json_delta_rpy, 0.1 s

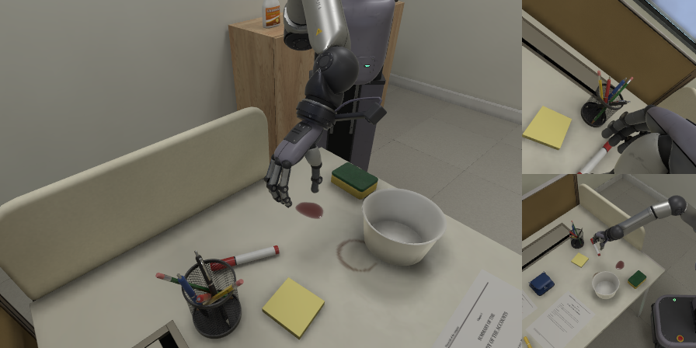R 638 -150 913, 17 13 -98, 60 -80 0, 44, tips 13 11 105, 18 68 105, 4 68 105, -11 68 102. Camera 1034 -151 1262, -78 -13 -61, -12 99 -5

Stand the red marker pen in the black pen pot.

{"arm": {"position": {"x": -0.3, "y": -6.3, "z": -2.8}, "rotation": {"roll": -0.4, "pitch": 0.1, "yaw": 3.9}, "grip": 0.52, "thumb": {"thumb_x": 0.0, "thumb_y": -5.6, "thumb_z": 0.0}, "middle": {"middle_x": 0.0, "middle_y": 1.6, "middle_z": 0.0}, "ring": {"ring_x": 0.0, "ring_y": 1.8, "ring_z": 0.0}}}
